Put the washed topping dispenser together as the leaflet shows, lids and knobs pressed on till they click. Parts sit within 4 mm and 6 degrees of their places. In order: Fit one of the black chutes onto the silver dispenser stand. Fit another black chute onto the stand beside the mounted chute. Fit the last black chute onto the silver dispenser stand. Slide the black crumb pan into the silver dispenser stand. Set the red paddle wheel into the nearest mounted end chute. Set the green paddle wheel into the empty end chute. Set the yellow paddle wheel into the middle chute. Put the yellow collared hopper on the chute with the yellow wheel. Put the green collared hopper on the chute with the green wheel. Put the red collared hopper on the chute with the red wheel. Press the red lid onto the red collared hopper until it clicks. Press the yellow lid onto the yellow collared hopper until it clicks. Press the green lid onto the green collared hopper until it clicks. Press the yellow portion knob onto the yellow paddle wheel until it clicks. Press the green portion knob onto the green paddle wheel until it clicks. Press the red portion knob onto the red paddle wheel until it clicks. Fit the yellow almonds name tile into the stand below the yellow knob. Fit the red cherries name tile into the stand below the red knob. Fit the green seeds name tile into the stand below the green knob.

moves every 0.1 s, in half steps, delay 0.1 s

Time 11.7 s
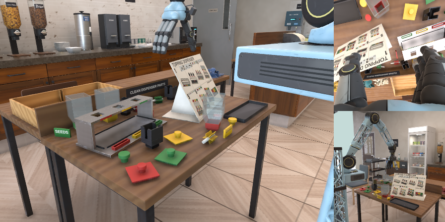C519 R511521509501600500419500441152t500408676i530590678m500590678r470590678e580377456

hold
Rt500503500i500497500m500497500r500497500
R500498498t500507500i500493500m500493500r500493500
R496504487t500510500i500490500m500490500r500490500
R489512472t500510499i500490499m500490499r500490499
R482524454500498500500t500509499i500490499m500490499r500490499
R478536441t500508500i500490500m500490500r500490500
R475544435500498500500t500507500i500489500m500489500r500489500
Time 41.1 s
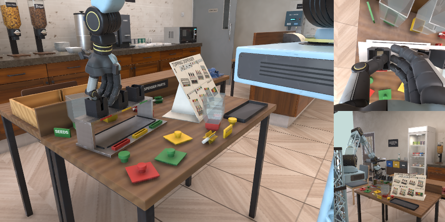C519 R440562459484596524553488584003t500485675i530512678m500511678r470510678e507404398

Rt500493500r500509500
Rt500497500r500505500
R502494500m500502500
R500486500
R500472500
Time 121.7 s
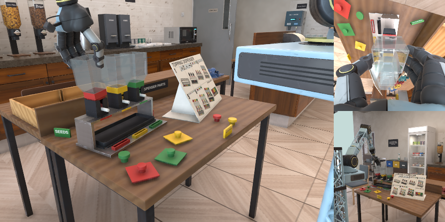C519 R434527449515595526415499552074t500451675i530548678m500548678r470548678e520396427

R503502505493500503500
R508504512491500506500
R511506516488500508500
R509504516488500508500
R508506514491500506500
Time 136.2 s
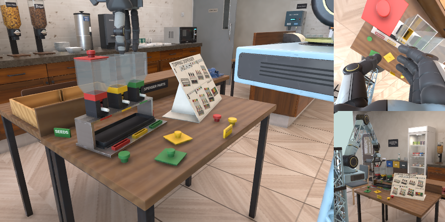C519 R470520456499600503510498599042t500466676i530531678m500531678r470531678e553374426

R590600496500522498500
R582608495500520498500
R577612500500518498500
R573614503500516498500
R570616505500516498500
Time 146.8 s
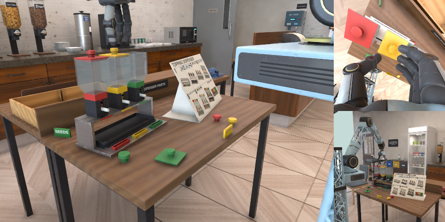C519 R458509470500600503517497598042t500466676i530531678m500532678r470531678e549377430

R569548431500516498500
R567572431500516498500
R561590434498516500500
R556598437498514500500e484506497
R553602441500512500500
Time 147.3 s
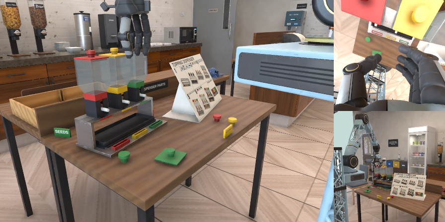C519 R474524453501600503531497595042t500466676i530531678m500532678r470531678e551374424

R553604441500510500500
R551606440500508500500
R553606443500508500500
R553606444500508500500
R553606443498508500500
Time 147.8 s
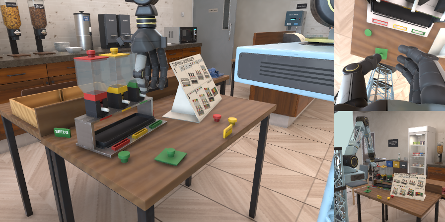C519 R488551438501600503539496592042t500466676i530531678m500532678r470531678e538381422

R551608444500506500500
R550606448500506500500
R545600451500504500500
R538588458500504500500
R525568472
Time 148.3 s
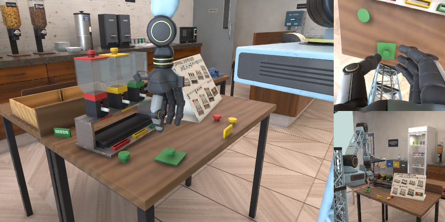C519 R500578425502600503544496590042t500466676i530531678m500532678r470531678e516396416

R515548482
R507530495
R502520498
R500510500
hold
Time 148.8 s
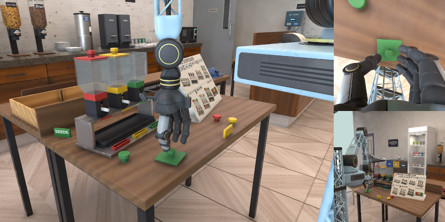C519 R503588422502600503544496590042t500466676i530531678m500532678r470531678e509403414

hold
hold
hold
R502510500500502500500
R502522500500504502500t500501500i500499500m500498500r500499500
R502532500t500505500i500496500m500495500r500496500
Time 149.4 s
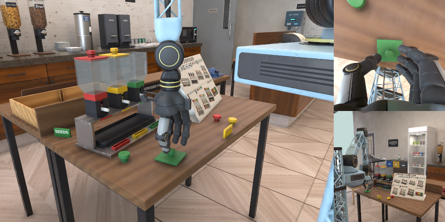C519 R503590422501600503546497589042t500466676i530531678m500531678r470531678e507405414

R502534502500502500500t500508500i500492500m500491500r500492500
R502528500t500511500i500490500m500489500r500490500
R500518500t500502499i500499500m500498499r500499500
Rt500512497i500495499m500494498r500495499
Rt500521492i500490497m500488496r500490497
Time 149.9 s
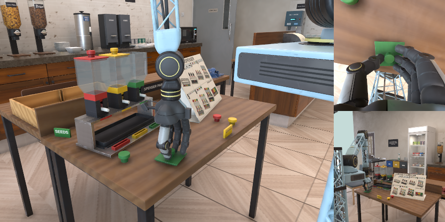C519 R503596422501600503546497589025t500475675i530524678m500523678r470524678e503411415

Rt500529487i500485495m500484495r500484495
Rt500525488m500482494
Rt500523489i500491497m500477493r500491497
Rt500519491i500496499r500497499
Rt500517493i500499500
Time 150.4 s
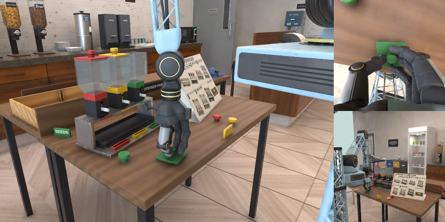C519 R503596422502600503546496589021t500483673i530508672m500527678r470507673e503411414

R500494500t500516494i500501501m500476493r500501501
R499484504t500515494i500502501r500502501
R494466513t500512496i500503502m500477494r500503502
R487446528500502500500t500507498i500505503m500483496r500505503
R475424550500504500500t500502500i500507503m500486497r500507503
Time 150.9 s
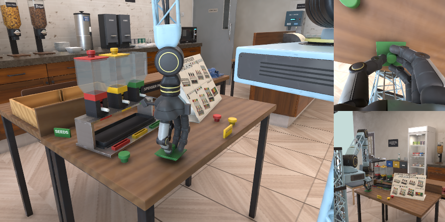C519 R502589425502600503547496588021t500482674i530510675m500526679r470510675e508405416

R468408567t500501500i500506502m500488497r500506502
R464400577500502500500e597426560
R465398579500502500500t500506498i500501500m500486495r500501500e597432558
R465398579e593440547
R470396578498502500500t500509497i500499500m500486496r500499500e588448532
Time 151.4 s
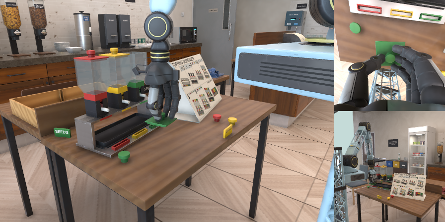C519 R493565443501600503549496587022t500478676i530516676m500524679r470515676e531387429

R476396577t500510497i500498500m500486496r500498500e586454522
R482394576500502500500e583456513
R490392576500504500500
R497392573500504500500t500508497m500487496
R499394575t500506498i500501500m500488496r500501500
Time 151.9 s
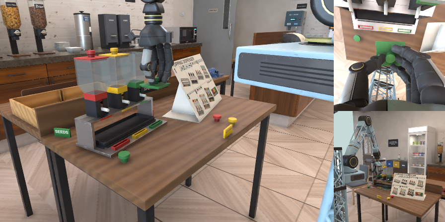C519 R489540461501600503551497586022t500479676i530514676m500524679r470514676e548378432

R493398574500502500500t500505498r500502500
R478404579500502498500t500504499i500502501m500489497
R463410583500502498500r500502501
R448420586500502498500t500506498m500487496
R442430585r500500501
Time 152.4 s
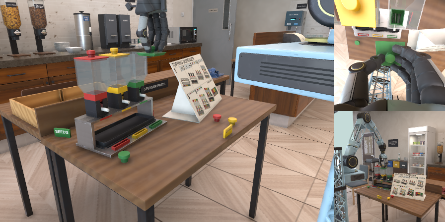C519 R483513483502600503552497585022t500478676i530516677m500524679r470516677e559373432

R448452572500502500500m500489497
R460476552t500506498
R477504528t500505499m500490497
R490518512i500501500r500501500
R498526502t500504499
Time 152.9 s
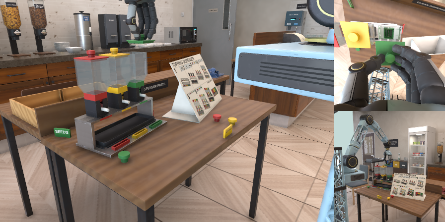C519 R474508494502600502553497585022t500478676i530516677m500524679r470516678e554377438

R500522500m500491497
Rt500503499i500502501m500492498r500502500
R500504500
hold
Ri500501500
hold
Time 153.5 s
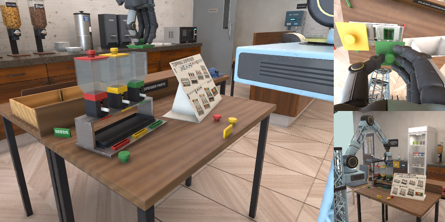C519 R474511494502600503553497585023t500477677i530518678m500523680r470518678e553378439

hold
R491502504
R479506513
R466510520
R459512523502500500500
R466516518
R482520511
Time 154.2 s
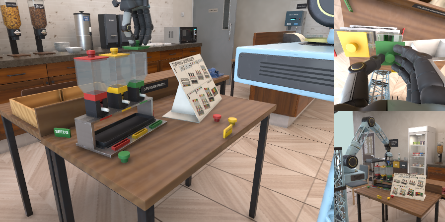C519 R467513498502600503553496585023t500477677i530518678m500523680r470518678e547382443

R495520505e491510515
R500518500e498506512
R500512500
R500508500
hold
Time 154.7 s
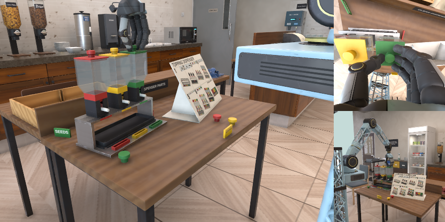C519 R466518499502600504553496585023t500477677i530518678m500523680r470518678e545384445

hold
hold
R500508500
R500514500
R500522498m500492497
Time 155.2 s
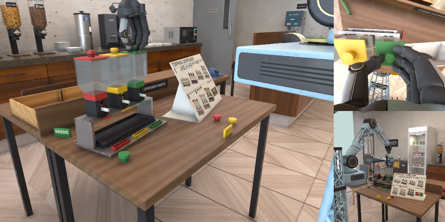C519 R466518499501600504553496585023t500477676i530518678m500523680r470518678e545384445

R500530500t500504499i500499500m500490497r500499500
R500532500t500507498i500498499m500492498r500498500
R502534502500502498500t500509497i500497499m500490497r500497499
Rt500512496i500496498m500488497r500496498
R502534502t500514495i500495498m500486496r500495498
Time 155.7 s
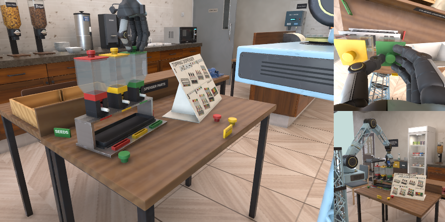C519 R465519499501600503554497584022t500479675i530516677m500525679r470516677e545385446

Rt500515495m500484497
Rt500517494i500496499m500483496r500496499
R502530502t500513496m500487497r500498499
R502518502t500504499i500501500m500495499r500501500
R504506503t500499500m500499500r500502501
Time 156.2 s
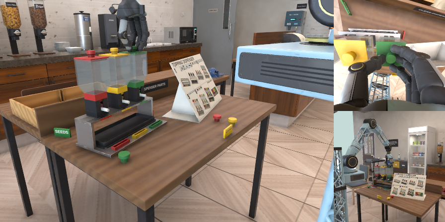C519 R465519499502600504554496584022t500481674i530511675m500526678r470511675e545385445

R504498503t500498500i500503501m500501500r500503501
R504492503t500498500i500503500r500503500
Rt500499500i500503500m500501500r500503500
R500494500t500497500i500504500m500503500r500504500
Rt500492500i500511501m500506499r500510501
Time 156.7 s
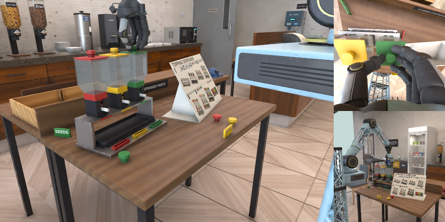C519 R466518499502600503554496584026t500478674i530514676m500527679r470514676e545384445

Rt500491501i500512502m500505500r500512502
Ri500511502m500502500r500511502
Rm500499500
R500492500m500498500r500504501
R500484500t500497501i500503501m500499500r500504501
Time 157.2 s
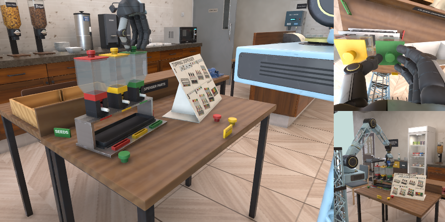C519 R466518499502600504554496584039t500469675i530528678m500531678r470528678e545384444

R502472500498498498500t500494500i500506500m500504500r500506500
R511468498497498495500t500492500i500508500m500507500r500508500
R540480491496498491500m500506500
R575500481494498489500t500496500
R602520476494498489500
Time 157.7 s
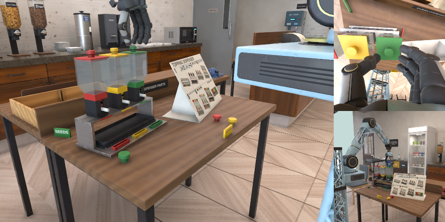C519 R471512498506600501552496585051t500462676i530536678m500536678r470536678e549381442

R616534478494498491500
R619550483494498491500
R614560490492498488500
R606572499494498489500
R601580506494500489500
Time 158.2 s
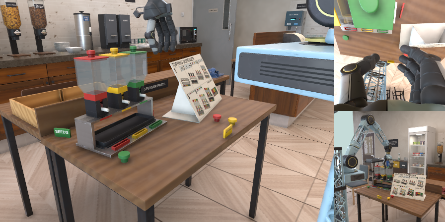C519 R499523493514599496551496586052t500461676i530537678m500537678r470537678e557378443

R602586508496500491500e500518543
R600586508496498491500
R601586506495498493500
R603584506497498493500
R603584504499500496500
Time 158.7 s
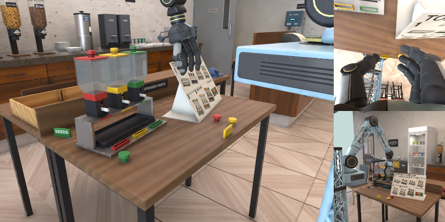C519 R525545495521597492549497587053t500461676i530537678m500537678r470537678e556383454

R605582505499500496500
R601582502497500495500
R601582502
R601584502499498496500
R601584502e497552564
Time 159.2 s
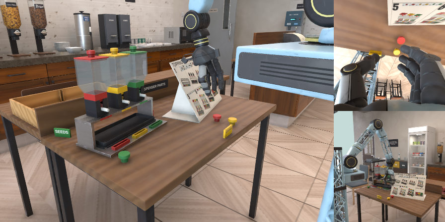C519 R552566495524596489549497587053t500461676i530537678m500537678r470537678e555393468

R591582500499498496500e495558564
R579576500
R553556499500500498500
R529538499
R510524500
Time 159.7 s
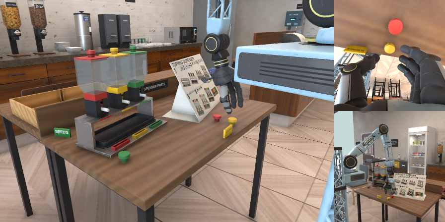C519 R571584496527596488548497588053t500461676i530537678m500537678r470537678e554405481

R504520501
hold
hold
hold
hold
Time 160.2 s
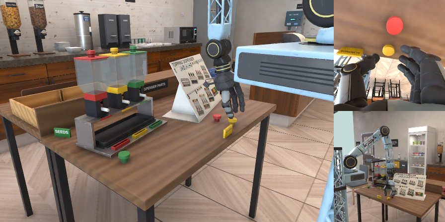C519 R572588496527596489548497588053t500461676i530537678m500537678r470537678e552408483

hold
R498510500
R496522499t500501500i500498500m500498500r500498500
R496532499t500505500i500495500m500494500r500494500
R498534500t500508500i500492500m500491500r500491500
R500528500t500511500i500490500m500489500r500489500
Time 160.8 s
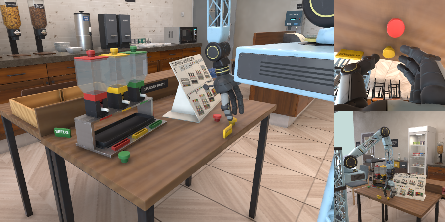C519 R571592496527596489548497588047t500463676i530534678m500534678r470534678e549413485

R500518500t500510500i500495500m500494500r500495500
R500508500500500500500t500504500i500495500m500495500r500495500
Rt500503499i500498500m500497499r500498499
Rt500512496i500494498m500491497r500493498
Rt500520492i500490496m500486495r500489496
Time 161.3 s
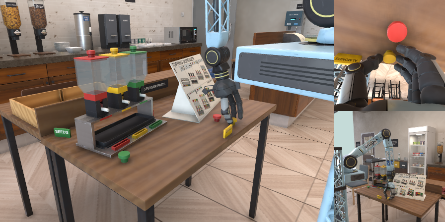C519 R571595496527596489548497588033t500471676i530526678m500527679r470525678e548415486

Ri500491497
Rt500517494i500493498m500483495r500493498
R500498500t500512496i500498500m500481495r500498500
R500492500t500510498i500500501m500480495
R500482500t500508498i500502501m500484496r500501501
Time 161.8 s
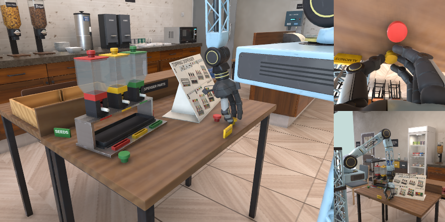C519 R571595496527596489548497588031t500477674i530516675m500531679r470514675e548414486

R494462497505500507500t500507498i500502501r500502501
R483446493512500514500t500506498i500503501m500486497r500503501
R458444484520502524500t500504499i500503501m500487497r500503501
R431454475525502531500t500503499i500503501m500488497r500503501
R404472468528500534500t500502499r500503501
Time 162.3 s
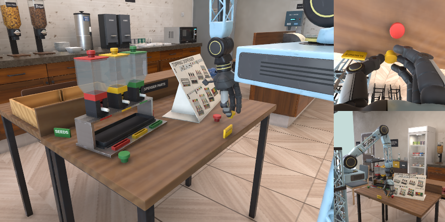C519 R565585494515599498549494587032t500475675i530519676m500530679r470517676e552401475

R388488466528500536500m500487497
R378502466528500538500t500505499m500486497r500500501e424508448
R378508468528500538500t500508498i500499500r500498500e414524456
R378512468527500540500t500510498i500498500e413540466
R377514472525500539500i500499500
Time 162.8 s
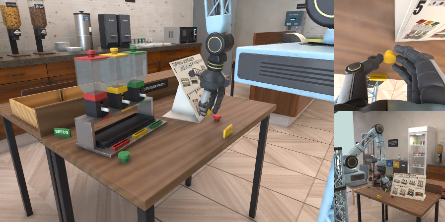C519 R535583486485596523552488585031t500473675i530520677m500528679r470518677e534403463

R377516474525500543500t500508498m500489497
R379512474524498545500t500506498i500501500m500490497r500501500
R384508469524498547500t500504499i500502500m500491497r500502500e425584501
R390500466524498549500t500502500i500503501r500503501e423592498
R401488454523498551500e426596495
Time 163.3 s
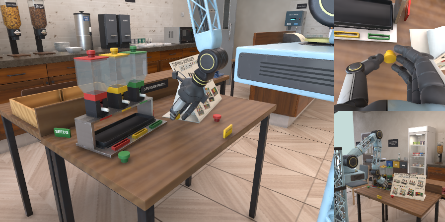C519 R504585480452578541556491583032t500473676i530520677m500528679r470519677e515420460

R413476444523496551500m500492498e429598489
R429462430523496551500t500504499
R441452424524498549500t500503499
R452450430521498542500i500501500r500501500
R459454444518498534500
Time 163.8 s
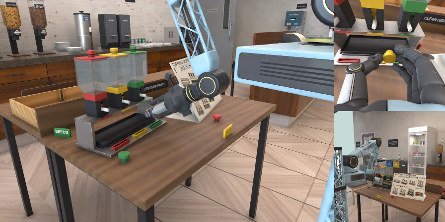C519 R484575464426543552556497583032t500472676i530522677m500527679r470520678e500439455

R465470469512498523500e472534475
R470488495t500505499e488512486
R474498510501500506500t500506498i500499500m500492498r500499500e498500498
R479500515
R488502508
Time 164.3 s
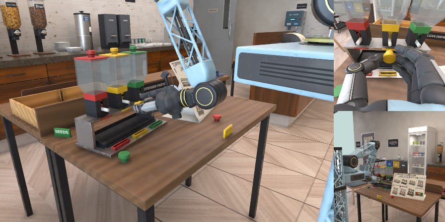C519 R476570460421529554556499583032t500472676i530522678m500527679r470521678e497442451

R495500503
Rm500492498
hold
hold
Rt500504499
Rm500493498
Rr500501500
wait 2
R495500505
R488498508t500505499m500492498
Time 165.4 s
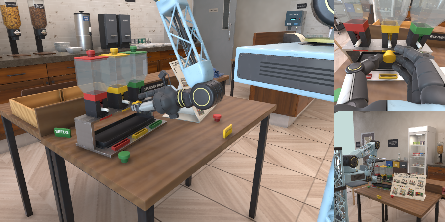C519 R475570461421529553556499583032t500472676i530522677m500527679r470521678e497442452

R481496513r500499500
R479496515
R481496515
R486498512
R488500508
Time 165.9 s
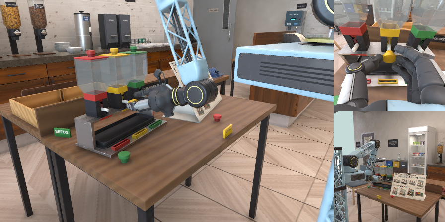C519 R470569464421529554556499583032t500472676i530522677m500527679r470520678e499439452

R488500508t500504499i500501500m500493498r500501500
R491500506
R493498505
hold
Rt500505499m500492498
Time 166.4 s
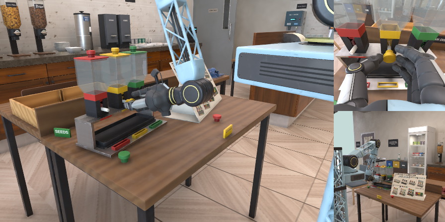C519 R468569466421529553556499583032t500472676i530523678m500527679r470521678e500438452

R500500500i500499500r500499500
hold
Rt500505498
R495500503
R491500506
